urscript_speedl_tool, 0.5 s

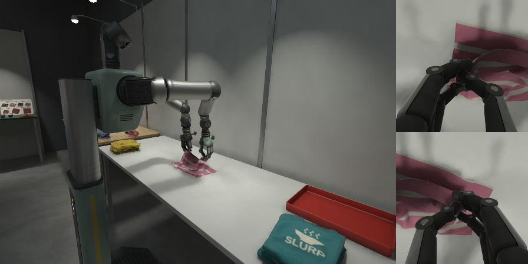R 63 448 1227, 5 100 3, 82 -2 -57, 1, tips 0 -12 144, 23 -7 141, 0 7 147, -23 -3 144. L -71 446 1355, 6 100 4, 63 -1 -77, 0, tips 0 3 142, 23 7 141, 0 -13 149, -23 8 141. Base. Camera 533, 0 22 98, 100 -1 0

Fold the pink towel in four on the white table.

speedl(in_tool([-0.080, -0.007, -0.053, -0.04, 0.14, -0.02]), a=5) # right
rq_move(255) # right
set_thumb([0.000, 0.000, 0.000]) # right
set_index([0.000, 0.000, 0.000]) # right
set_middle([0.000, 0.000, 0.000]) # right
set_ring([0.000, 0.000, 0.000]) # right
speedl(in_tool([-0.050, -0.004, -0.053, -0.01, 0.12, 0.10]), a=5) # left
rq_move(255) # left
set_thumb([0.000, 0.000, 0.000]) # left
set_index([0.000, 0.000, 0.000]) # left
set_middle([0.000, 0.000, 0.000]) # left
set_ring([0.000, 0.000, 0.000]) # left
set_base([0.000, 0.000, 0.000])
